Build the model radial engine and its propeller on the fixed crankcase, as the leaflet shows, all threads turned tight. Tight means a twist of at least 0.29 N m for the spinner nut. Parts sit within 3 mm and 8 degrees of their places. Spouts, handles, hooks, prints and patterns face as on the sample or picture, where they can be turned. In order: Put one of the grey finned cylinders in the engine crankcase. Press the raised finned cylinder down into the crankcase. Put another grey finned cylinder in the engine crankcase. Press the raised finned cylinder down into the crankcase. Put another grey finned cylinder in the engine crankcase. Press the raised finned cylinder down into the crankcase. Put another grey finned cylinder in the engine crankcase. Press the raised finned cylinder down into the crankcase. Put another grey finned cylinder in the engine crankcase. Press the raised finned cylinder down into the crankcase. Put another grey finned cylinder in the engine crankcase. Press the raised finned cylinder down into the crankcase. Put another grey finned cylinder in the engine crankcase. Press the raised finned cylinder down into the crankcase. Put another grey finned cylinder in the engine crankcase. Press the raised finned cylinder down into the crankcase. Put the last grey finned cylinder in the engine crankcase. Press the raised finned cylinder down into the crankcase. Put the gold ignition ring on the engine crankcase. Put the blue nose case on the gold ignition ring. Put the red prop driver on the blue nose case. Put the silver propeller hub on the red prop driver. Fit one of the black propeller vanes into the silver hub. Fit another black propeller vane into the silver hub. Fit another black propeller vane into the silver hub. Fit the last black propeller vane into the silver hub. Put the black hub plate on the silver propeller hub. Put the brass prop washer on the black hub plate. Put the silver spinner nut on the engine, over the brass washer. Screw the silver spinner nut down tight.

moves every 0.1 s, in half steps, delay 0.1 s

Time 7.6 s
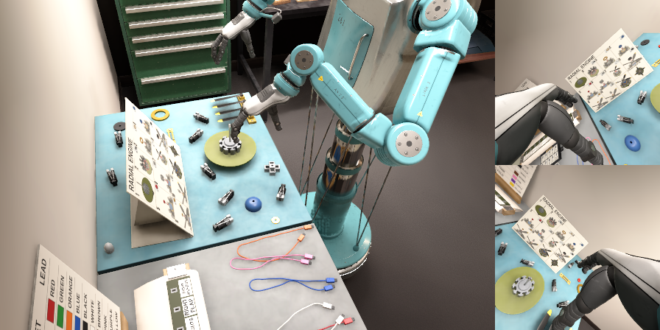C547 R489657516500600500405500469096t515488623i521606624m504606625e511628595 L506659430500600500595500531096t515512623i521394624m504394625e583642400

hold
R493502505500498500500t500506501i500494501m500494500
R481506514500494500500t500511501i500489501m500488500
R468512523500480500500t500511501i500488501m500488500
R459516530500462500500t500512500i500488500m500488500
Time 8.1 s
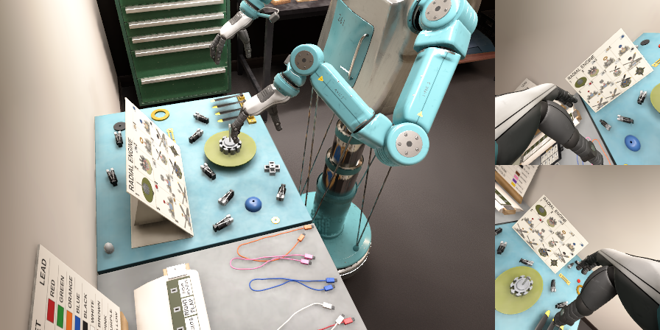C547 R487658518500600500406500465086t515496624i521597626m504598625e511627597 L506659430500600500595500531096t515512623i521394624m504394625e583643400

R454518538500446498500t500512500i500489500m500488500
R450518539500434500500t500512500i500489500m500488500
R448516539498434500500t500512500i500489500m500488500
R450514535498444500500t500511500i500489500m500488500
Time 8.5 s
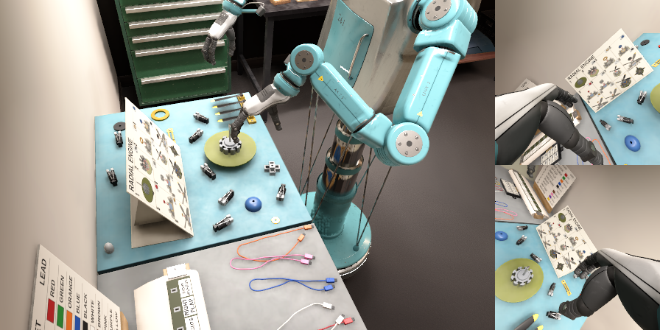C547 R477662526501600501428501431058t515510624i521583626m504583625e517621610 L506659430500600500595500531096t515512623i521394624m504394625e583642400

R459512530498460502500t500499500i500499500m500499500
R468510523500478502500t501510499i500493499m500497499
R481506514t500501500i500496500m500497500
Rt500504500i500496500
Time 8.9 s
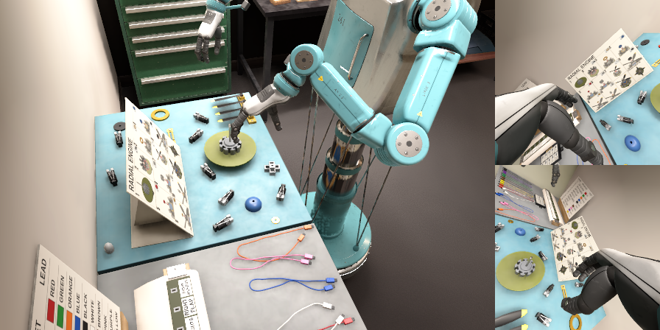C547 R469664532500600500447500415042t516519624i521574625m504576625e518618614 L506659430500600500595500531096t515512623i521394624m504394625e583643400

Rt500507499i500495499m500497500
Rt501523495i500486497m500493498
R500502500500498500500t500504500i500498500m500498500
Rt499493501i500506501m500501500
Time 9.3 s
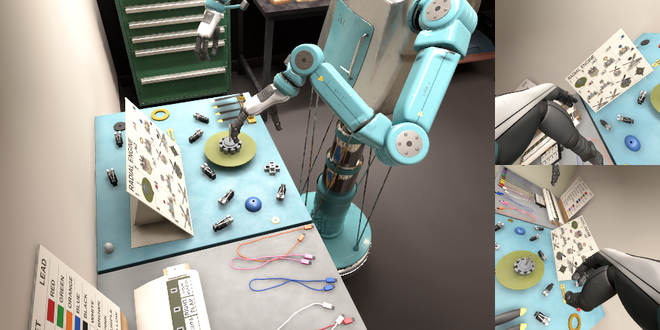C547 R468664532500600500447500415019t516532622i521564624m504570624e518618614 L506659430500600500595500531096t515512623i521394624m504394625e583642400

R500500500500500500500t499488502m500503501
hold
B499498503
B498494512
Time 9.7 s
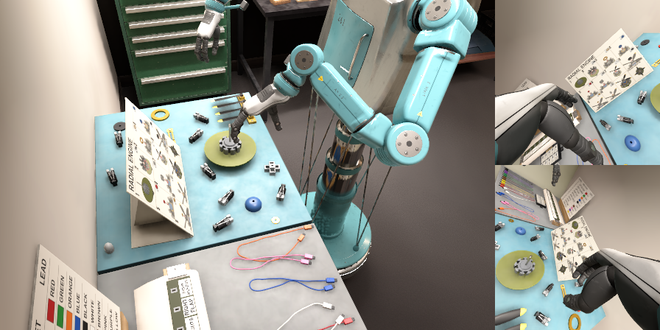C547 R468664532500600500448500415035t515522624i521572625m504572625e518618614 L506659430500600500595500531096t515512623i521394624m504394625e583642400

B496489524
B494484535
B492478545
B491474554
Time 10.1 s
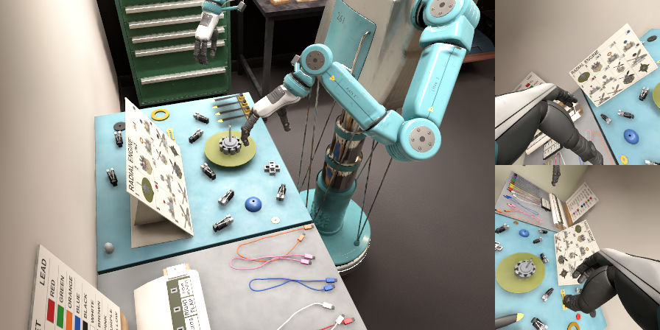C547 R467664527500600500455500411036t515522624i521573625m504572625e512618613 L513659428500600500592500539096t515512623i521394624m504394625e591642404

B490470562
B489467568
B489465572
B489464574
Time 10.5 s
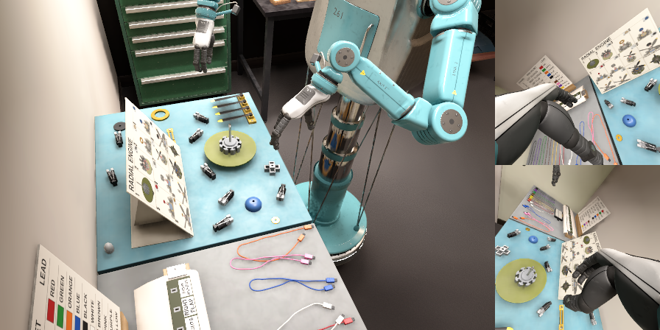C547 R466664515500600500474500404036t515522624i521573625m504572625e494618609 L531659428500600500582500557096t515512623i521394624m504394625e611643418

B489464575
B489465574
B489466571
B490469566
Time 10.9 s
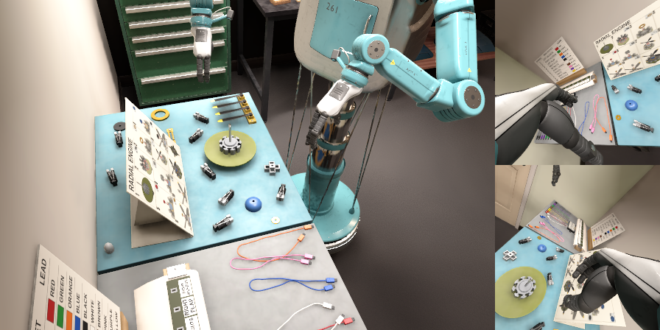C547 R468664502500600500497500400036t515522624i521573625m504572625e473618599 L551659431500600500567500574096t515512623i521394624m504394625e631643441

B491472559
B492476550
B493480541
B494485531
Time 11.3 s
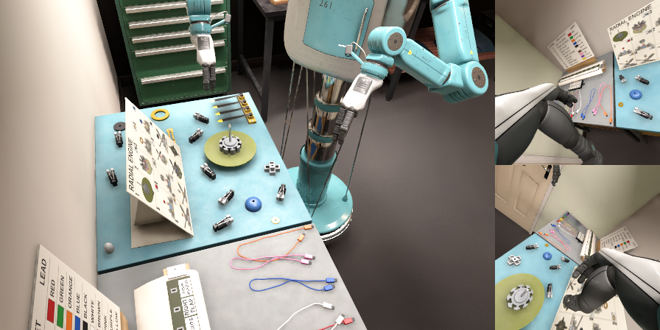C547 R471664492500600500514500401036t515522624i521573625m504572625e458618588 L565659437500600500553500585096t515512623i521394624m504394625e643643462

B496491520
hold
hold
hold
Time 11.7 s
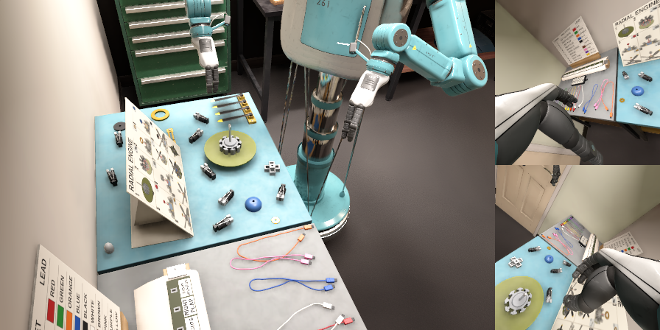C547 R473664489500600500519500402036t515522624i521573625m504572625e454618583 L569659439500600500549500587096t515512623i521394624m504394625e647643470

hold
hold
hold
hold
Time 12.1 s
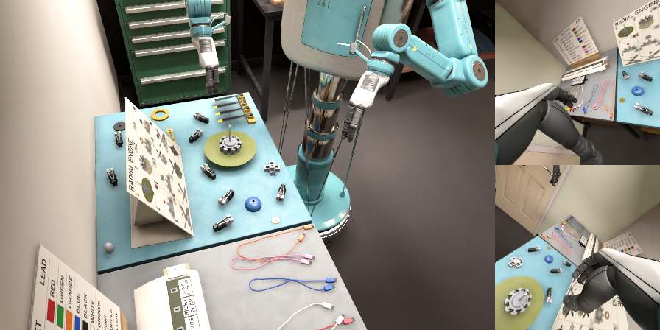C547 R473664489500600500519500402036t515522624i521573625m504572625e454618583 L569659439500600500549500587096t515512623i521394624m504394625e647642469

hold
R500506500 L500506500
R500516500e502522500 L500514500e496522504
R500526500e502540498 L500526500e494538503
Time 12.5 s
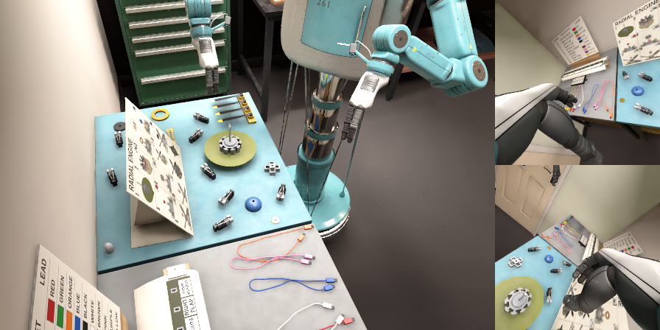C547 R473665489500600500519500402036t515522624i521573625m504572625e454618583 L569660439500600500549500587096t515512623i521394624m504394625e647643470

R500536500e502552498 L500538500e492550503
R500544498e502554498 L500546500e496552504
R500554500e502556498 L500556500e497556506
R500554500e502554500 L500552500e497554506
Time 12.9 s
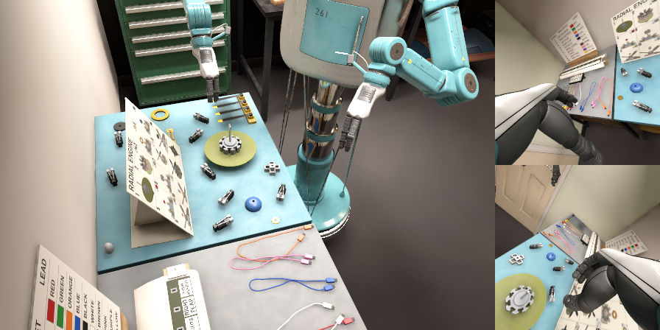C547 R473674489500600500519500402036t515522624i521573625m504572625e455628583 L569669439500600500549500587096t515512623i521394624m504394625e646652471

R500546500e500550500 L500546500e496550502
R500542500e498548498 L500542500e496548500
R498544500e498548498 L500544500e494550499
R500544500e498548498 L500544500e494550499
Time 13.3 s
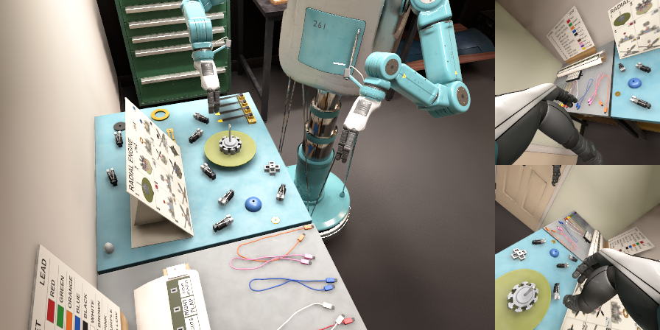C547 R473684489500600500519500402036t515522624i521573625m504572625e455639583 L569679439500600500549500587096t515512623i521394624m504394625e645663471

R500544500e498548498 L500544500e496550500
R500544500e498548498 L500544500e496548500
R500544500e498548498 L500544500e496548500
R500540500e498546498 L500540500e494546497
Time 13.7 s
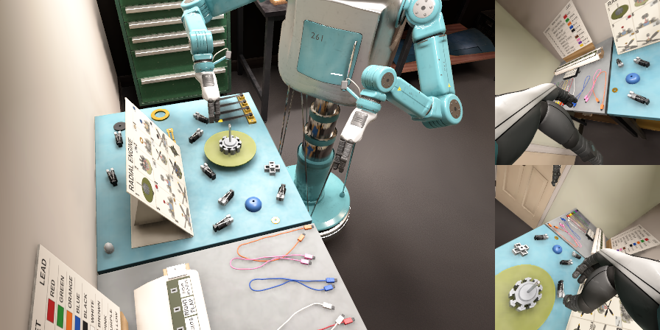C547 R473694489500600500519500402036t515522624i521573625m504572625e454650583 L569689439500600500549500587096t515512623i521394624m504394625e644674471

R500540500e496544498 L500540500e494546495
R500542500e496546498 L500542500e494548497
R500544500e496548498 L500544500e494550497
R500544500e496548498 L500544500e494550497
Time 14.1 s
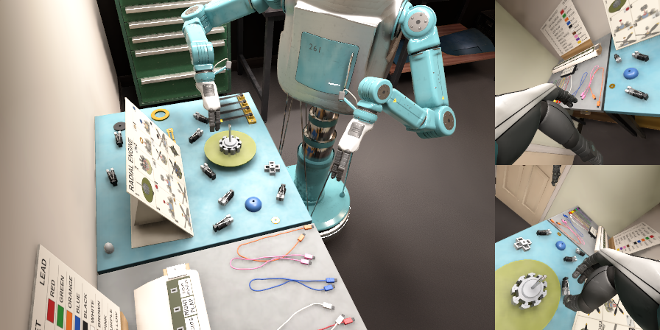C547 R473703489500600500519500402036t515522624i521573625m504572625e454660583 L569697439500600500549500587096t515512623i521394624m504394625e644684471

R500544500e496548498 L500544500e494552499
R500542500e496548498 L500542500e492552499
R500536500e496546498 L500536500e490550495
R500524500e496538498 L500524500e489542493
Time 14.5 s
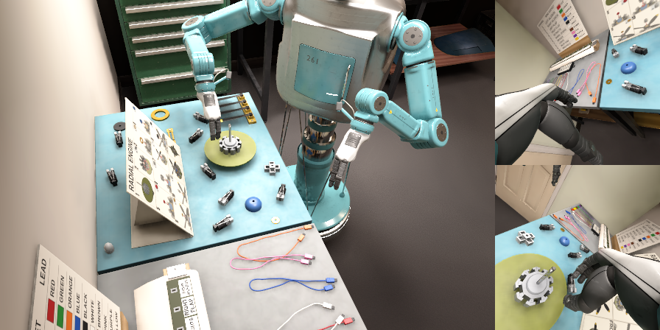C547 R473712489500600500519500402036t515522624i521573625m504572625e453670583 L569707439500600500549500587096t515512623i521394624m504394625e643696471

R500512502e498524500 L500512500e490526497
Le494510501
hold
hold
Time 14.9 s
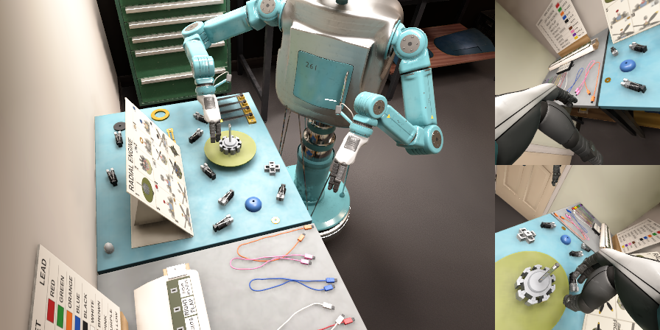C547 R473714489500600500519500402036t515522624i521573625m504572625e452675582 L569709439500600500549500587096t515512623i521394624m504394625e641702470

hold
hold
R494496516
R485490535
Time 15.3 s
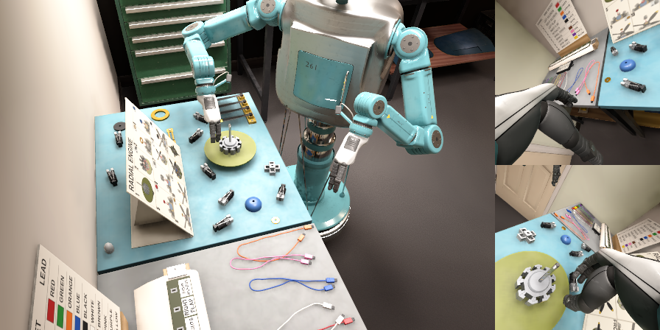C547 R472714489500600500519500402036t515522624i521573625m504572625e452675582 L569709439500600500549500587096t515512623i521394624m504394625e641702470

R470490559
R456496578
R439502589500502500500
R425508589500504500500
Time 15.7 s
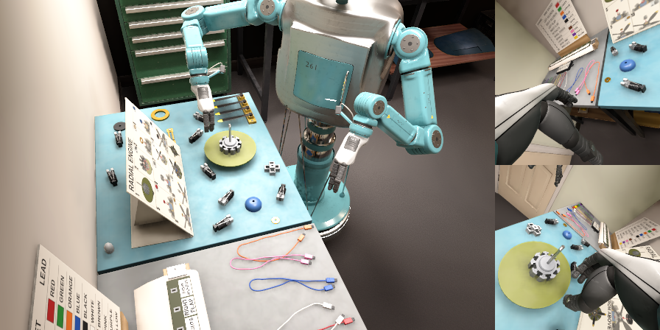C547 R465712503500600500519500402036t515522624i521573625m504572625e451666595 L569709439500600500549500587096t515512623i521394624m504394625e641702470

R412512578 L500500500
R402514563500504500500
R391516544502506500500
R385518525502506500500
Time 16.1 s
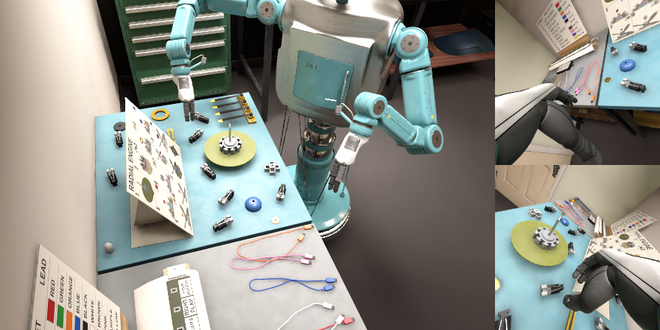C547 R446715518500600500516500401036t515522624i521573625m504572625e453646608 L569709439500600500549500587096t515512623i521394624m504394625e641702470

R385520501500504500500
R385522481500504500500
R389526463500504500500
R396528450e490584395
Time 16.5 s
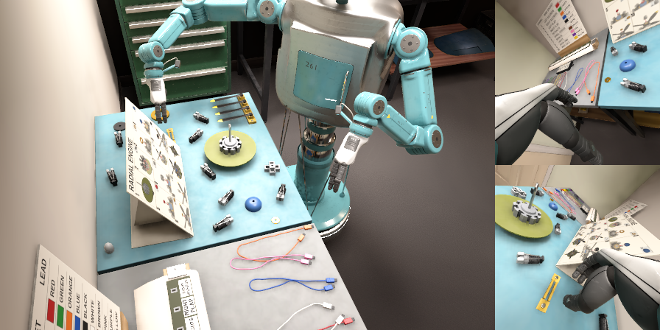C547 R421719518501600499512499401036t515522624i521573625m504572625e452657603 L569709439500600500549500587096t515512623i521394624m504394625e641702470

R411528441502502502500
R427524439
R452524451
R473520467
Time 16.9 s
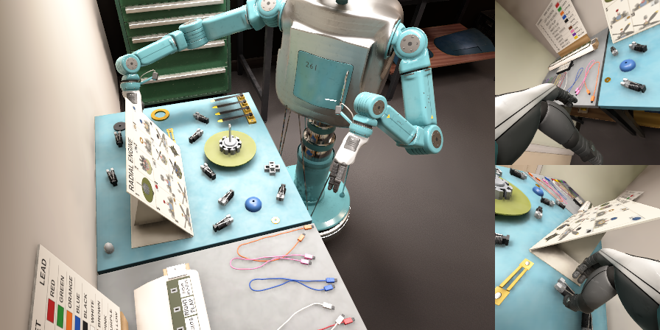C547 R403725506501600499511499401036t515522624i521573625m504572625e450670579 L569709439500600500549500587096t515512623i521394624m504394625e641702470

R487512485
hold
hold
R500500498
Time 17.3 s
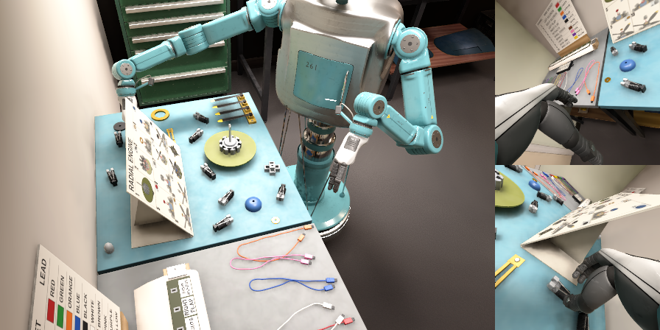C547 R401727503500600500511500401036t515522624i521573625m504572625e451671570 L569709439500600500549500587096t515512623i521394624m504394625e641702470

hold
hold
R498516500
R498530500
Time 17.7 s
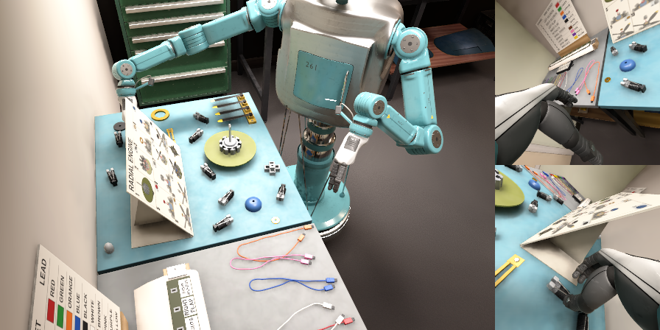C547 R401727503500600500511500401036t515522624i521573625m504572625e451671570 L569709439500600500549500587096t515512623i521394624m504394625e641702470

R498540500
R498542500
R500536500
R500526498
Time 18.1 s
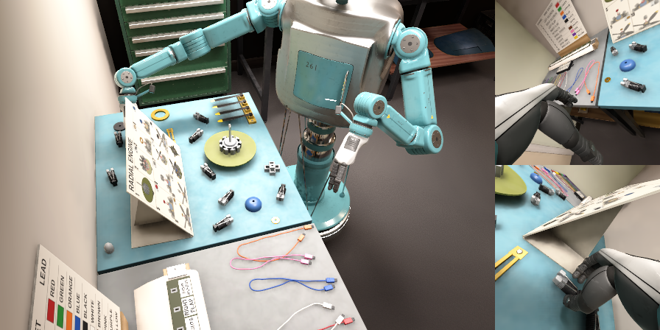C547 R401735503500600500511500401036t515522624i521573625m504572625e452673565 L569709439500600500549500587096t515512623i521394624m504394625e641702470

R500514500
hold
hold
hold
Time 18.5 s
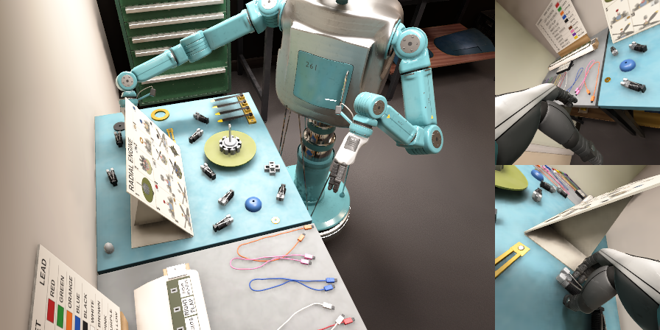C547 R401738503500600500511500401036t515522624i521573625m504572625e453674563 L569709439500600500549500587096t515512623i521394624m504394625e641702470

Rt500505500i500495500m500495500
hold
Ri500495500m500495500
Rt500503500i500495500m500495500
Rt500503500i500495500m500495500
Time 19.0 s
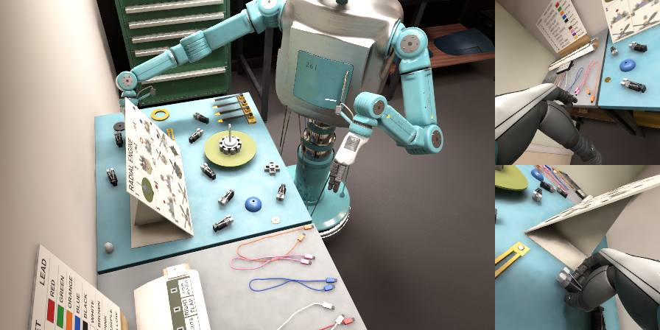C547 R401738503500600500511500401027t515526624i521568625m504567625e453674563 L569709439500600500549500587096t515512623i521394624m504394625e641702470

Rt500503500i500495500m500495500
Rt500499500i500495500m500495500
Rt500505499i500497499m500499499
Rt501516496i500492497m500497498
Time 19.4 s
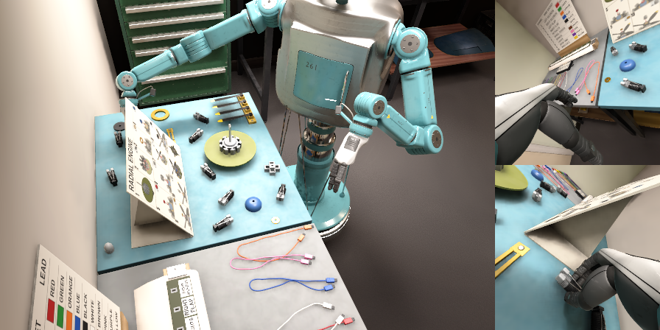C547 R401738503500600500511500401021t515526624i521563626m504563626e453674563 L569709439500600500549500587096t515512623i521394624m504394625e641702470

Rt503526492i499487495m500495497
R500490500t503526491i499486495m500492497
R500472500t503525491i499484494m500490496
R503462506
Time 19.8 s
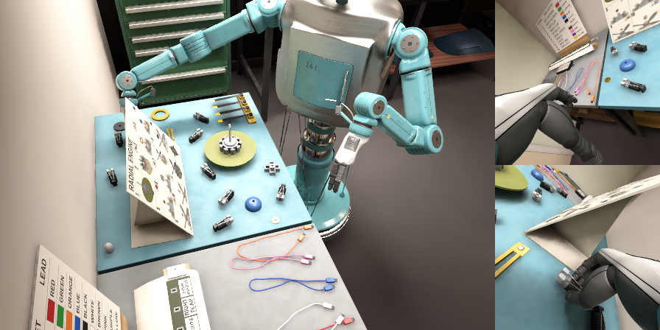C547 R401737503500600500511500401018t515529624i521563625m504563625e453674564 L569709439500600500549500587096t515512623i521394624m504394625e641702470

R512464519
R531470537500496500500
R555474559500492500500
R576476571500482498500e500464627
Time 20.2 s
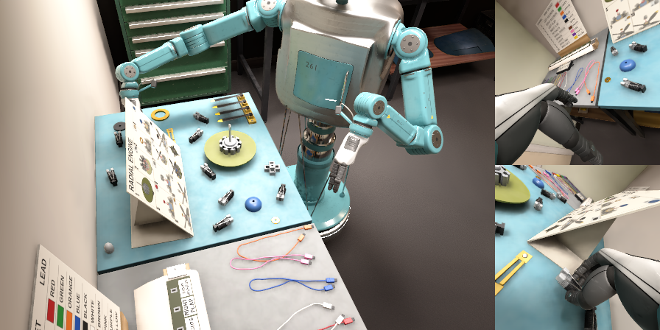C547 R403730507499600500512500401018t515529624i521563625m503563625e451673576 L569709439500600500549500587096t515512623i521394624m504394625e641702470

R591476573500470498500
R600480566500462498500
R605482556498458498500
R608482542498456498500
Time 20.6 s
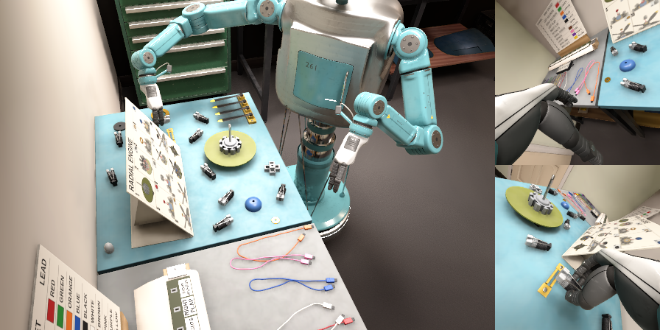C547 R422725522499600500530501405018t515529624i521563625m503563625e452663600 L569709439500600500549500587096t515512623i521394624m504394625e641702470

R612484529500454498500
R613486515500454498500
R614488501500454498500
R614490487500454498500
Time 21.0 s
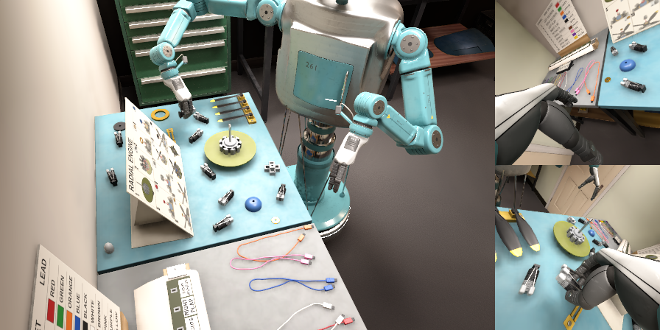C547 R445722528499600500559501419018t515529624i521563625m503563625e453649608 L569709439500600500549500587096t515512623i521394624m504394625e641702470

R613490471500454498500
R609492456500456498500
R604496444500460498500e500606434
R597500435500468498500e504598416
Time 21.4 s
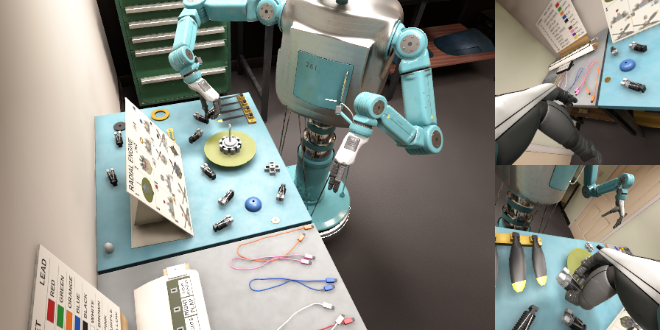C547 R469720523500600500582500443018t515529624i521563625m503563625e452660604 L569709439500600500549500587096t515512623i521394624m504394625e641702470

R587502428500478500500e509584408
R570508436498488500500e512564421
R547514454498494500500
R525514474
